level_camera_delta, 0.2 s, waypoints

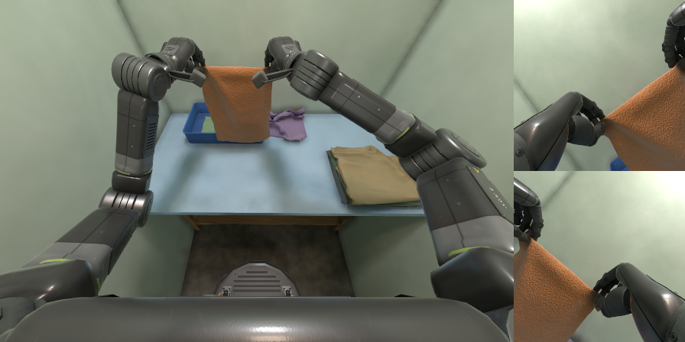R 40 231 546, -18 73 66, -20 -69 70, 0, tips 17 46 121, 21 62 127, 4 57 125, -13 51 122, -28 53 109. L -171 232 547, 12 73 68, -13 69 -72, 0, tips 18 -45 122, 22 -61 126, 3 -59 126, -13 -52 122, -28 -54 109. Base. Head 0 52. Camera 592, 0 81 59, 100 0 0

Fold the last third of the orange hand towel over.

R501494512502500501500t503523488i499478491m501492496r500500500l500501500 L500494512502500499500t502477488i498521491m501512495r500500500l500500500
